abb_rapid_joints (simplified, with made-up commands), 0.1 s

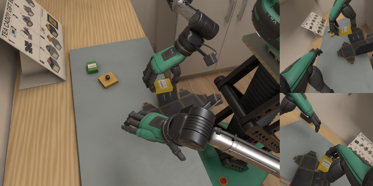R joints 58 28 -71 123 26 -101 77, 413 -7 175, 1 0 -100, 100 -2 1, 51, tips 15 12 124, 21 78 126, 4 78 125, -13 77 122, -28 75 109. L joints 42 50 -37 105 75 -71 -22, 485 167 168, -1 1 -100, -53 85 1, 96, tips 15 36 106, 21 -130 106, 4 -130 108, -12 -131 104, -31 -124 85. Torso joints 313. Base. Camera 595 456 742, -14 -62 -77, -97 25 -2
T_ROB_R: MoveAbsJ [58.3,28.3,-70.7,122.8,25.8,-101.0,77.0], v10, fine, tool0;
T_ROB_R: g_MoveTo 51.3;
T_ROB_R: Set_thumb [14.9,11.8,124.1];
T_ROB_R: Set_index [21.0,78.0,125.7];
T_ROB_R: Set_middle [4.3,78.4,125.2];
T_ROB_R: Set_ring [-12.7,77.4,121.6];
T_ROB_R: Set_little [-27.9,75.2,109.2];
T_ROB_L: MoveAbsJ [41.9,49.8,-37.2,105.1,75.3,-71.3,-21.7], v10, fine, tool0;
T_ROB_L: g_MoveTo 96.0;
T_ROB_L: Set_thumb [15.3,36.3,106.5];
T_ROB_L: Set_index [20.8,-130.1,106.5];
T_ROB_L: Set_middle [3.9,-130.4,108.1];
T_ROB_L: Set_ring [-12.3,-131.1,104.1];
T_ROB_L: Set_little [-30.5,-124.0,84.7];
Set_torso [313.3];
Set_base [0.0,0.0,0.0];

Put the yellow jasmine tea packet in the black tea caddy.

T_ROB_R: MoveAbsJ [57.3,29.0,-72.8,128.3,26.7,-98.7,73.3], v300, fine, tool0;
T_ROB_R: g_MoveTo 36.5;
T_ROB_R: Set_thumb [14.6,24.0,122.7];
T_ROB_R: Set_index [20.9,71.4,125.1];
T_ROB_R: Set_middle [4.3,75.0,124.7];
T_ROB_R: Set_ring [-12.3,75.8,122.0];
T_ROB_R: Set_little [-27.8,75.0,109.2];
T_ROB_L: MoveAbsJ [42.0,49.7,-37.2,105.1,75.3,-71.3,-21.7], v10, fine, tool0;
T_ROB_L: Set_thumb [14.8,36.6,106.7];
T_ROB_L: Set_index [20.7,-130.1,106.4];
T_ROB_L: Set_middle [4.0,-130.7,107.9];
T_ROB_L: Set_ring [-12.5,-131.1,104.5];
T_ROB_L: Set_little [-30.7,-124.8,84.0];
Set_base [0.2,0.0,0.0];
